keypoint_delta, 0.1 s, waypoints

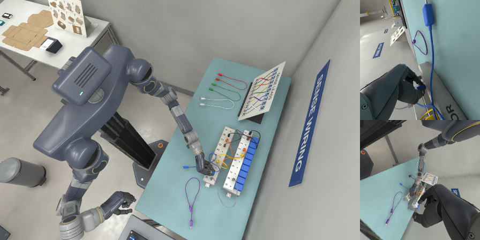R -310 874 39, 55 82 -16, 27 0 96, 14, tips 15 26 124, 15 68 125, 6 43 74, -10 40 66, -22 39 59. L 51 1167 225, 80 45 -38, 44 -2 90, 0, tips 14 -38 123, 16 -59 126, 7 -45 62, -10 -43 56, -22 -42 51. Base. Camera 1222, -11 89 44, 99 12 0

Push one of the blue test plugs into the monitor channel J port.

R502499500498501495501501504t500500500i500500500m500500499r500500500l500500500 L502502501502504506498504498t504483494i504522492m500500500r500500500l501501500 B500500500
